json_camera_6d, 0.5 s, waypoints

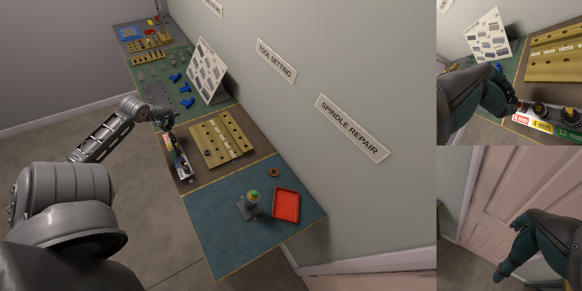R 345 453 53, 0 56 83, 89 -37 25, 96, tips 15 -12 123, 21 106 124, 4 106 125, -13 107 122. L -221 -84 877, 0 56 83, -42 75 -51, 19, tips 15 -28 124, 24 -62 125, 7 -62 125, -10 -43 56. Base. Head 63 56. Camera 781, 0 -56 -83
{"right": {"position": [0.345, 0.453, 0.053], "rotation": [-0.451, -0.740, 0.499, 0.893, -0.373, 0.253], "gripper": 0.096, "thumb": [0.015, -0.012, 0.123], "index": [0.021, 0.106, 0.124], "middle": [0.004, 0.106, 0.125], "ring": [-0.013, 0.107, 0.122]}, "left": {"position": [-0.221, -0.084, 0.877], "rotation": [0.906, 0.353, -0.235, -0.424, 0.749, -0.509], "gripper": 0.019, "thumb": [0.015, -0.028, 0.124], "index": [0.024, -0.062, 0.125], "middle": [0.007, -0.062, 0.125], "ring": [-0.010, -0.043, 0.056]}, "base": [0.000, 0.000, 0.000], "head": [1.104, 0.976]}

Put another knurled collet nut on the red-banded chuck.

{"right": {"position": [0.345, 0.453, 0.053], "rotation": [-0.451, -0.740, 0.499, 0.893, -0.373, 0.253], "gripper": 0.096, "thumb": [0.015, -0.012, 0.123], "index": [0.021, 0.106, 0.124], "middle": [0.004, 0.106, 0.125], "ring": [-0.013, 0.107, 0.122]}, "left": {"position": [-0.221, -0.077, 0.888], "rotation": [0.906, 0.352, -0.235, -0.424, 0.749, -0.509], "gripper": 0.004, "thumb": [0.016, -0.043, 0.120], "index": [0.022, -0.053, 0.123], "middle": [0.006, -0.055, 0.123], "ring": [-0.010, -0.042, 0.057]}, "base": [0.000, 0.000, 0.000], "head": [1.103, 0.976]}
